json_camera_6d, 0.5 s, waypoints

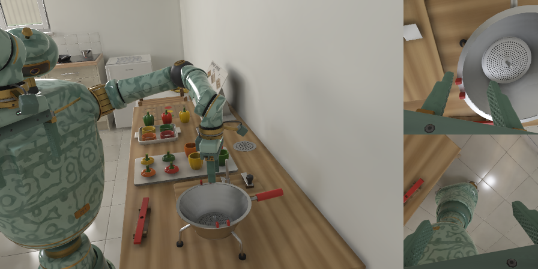R -324 56 586, 6 91 40, -45 39 -81, 110. L 35 113 909, 6 91 40, -22 40 -89, 47. Base. Camera 1521, -6 -91 -40
{"right": {"position": [-0.324, 0.056, 0.586], "rotation": [0.893, 0.133, -0.430, -0.446, 0.386, -0.807], "gripper": 0.110}, "left": {"position": [0.035, 0.113, 0.909], "rotation": [0.974, 0.033, -0.225, -0.219, 0.403, -0.889], "gripper": 0.047}, "base": [0.000, 0.000, 0.000]}

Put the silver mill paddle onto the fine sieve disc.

{"right": {"position": [-0.325, 0.056, 0.586], "rotation": [0.893, 0.132, -0.431, -0.446, 0.385, -0.808], "gripper": 0.110}, "left": {"position": [0.044, 0.055, 1.034], "rotation": [0.947, 0.075, -0.313, -0.316, 0.401, -0.860], "gripper": 0.067}, "base": [0.000, 0.000, -0.001]}
